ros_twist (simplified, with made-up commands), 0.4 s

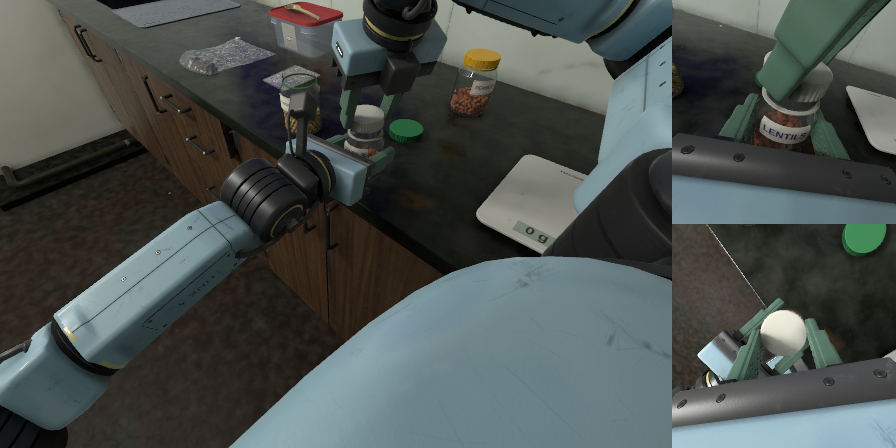R 334 -372 143, 32 -14 -94, -39 -92 0, 49. L 337 -382 83, 13 -97 -20, -99 -13 1, 59. Camera 77 -56 363, 48 -48 -74, -71 -71 0

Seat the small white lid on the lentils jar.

right_twist: {linear: {x: 0.000, y: 0.000, z: -0.004}, angular: {x: 0.00, y: 0.00, z: 0.00}}
right_gripper: {position: 0.039}
left_twist: {linear: {x: 0.000, y: 0.000, z: 0.000}, angular: {x: 0.00, y: 0.00, z: 0.00}}
left_gripper: {position: 0.049}
